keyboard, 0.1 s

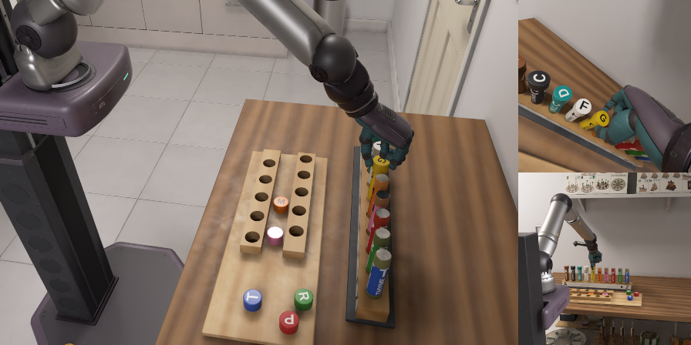R 228 544 658, 0 100 0, 98 0 -19, 16, tips 15 24 124, 15 67 126, 7 44 69, -10 41 61, -22 40 55. Base. Camera 685, 0 65 76, 100 1 0

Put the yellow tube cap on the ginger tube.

> r1 x1 thumb 0 -3 0 index 0 2 0
